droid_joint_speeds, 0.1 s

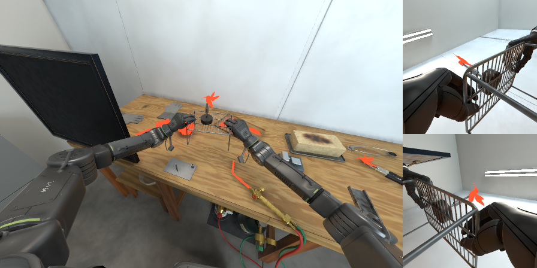R joints 47 31 -60 80 32 27 1, 648 -32 991, 79 58 -20, -7 41 91, 1, tips 12 32 104, 20 47 105, 5 44 104, -8 36 47, -18 35 43. L joints 66 42 -90 68 45 53 11, 659 132 989, 72 -67 -19, 13 39 -91, 1, tips 12 -32 104, 20 -48 105, 5 -44 105, -9 -36 47, -18 -35 42. Torso joints 690. Base. Head 9 41. Camera 139 13 1368, 74 11 -66, 15 -99 0

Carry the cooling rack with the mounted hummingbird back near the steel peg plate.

[-0.01, -0.17, -0.12, -0.47, -0.11, 0.35, 0.07, 1.00, 0.000, 0.000, 0.000, 0.000, 0.000, 0.000, 0.000, 0.000, 0.000, 0.000, 0.000, 0.000, 0.000, 0.000, 0.000, -0.12, -0.32, -0.09, -0.58, -0.02, 0.32, 0.06, 1.00, 0.000, 0.000, 0.000, 0.000, 0.000, 0.000, 0.000, 0.000, 0.000, 0.000, 0.000, 0.000, 0.000, 0.000, 0.000, -0.001, 0.000, 0.000, 0.00, 0.00, 0.00]
